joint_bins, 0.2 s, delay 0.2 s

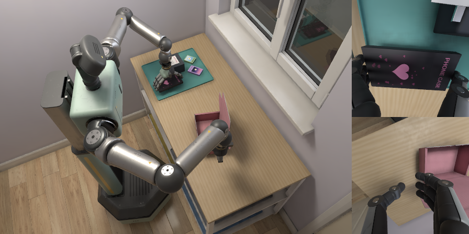R joints 107 42 -109 95 -72 18 54, 566 -205 949, 0 20 -98, 0 98 20, 22, tips 0 -21 145, 23 19 146, 0 19 146, -23 19 147. L joints 94 81 -116 123 -71 -11 -30, 358 400 804, -1 -1 -100, 94 34 -1, 126, tips 0 93 133, 23 -93 134, 0 -92 134, -23 -92 135. Torso joints 704. Base. Camera 397 -811 2202, -1 56 -83, 99 -9 -7

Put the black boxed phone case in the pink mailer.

128 128 128 128 128 128 128 44 128 128 128 128 128 128 128 128 128 128 128 128 130 129 130 129 125 130 130 255 128 128 128 128 128 128 128 128 128 128 128 128 128 128 128 128
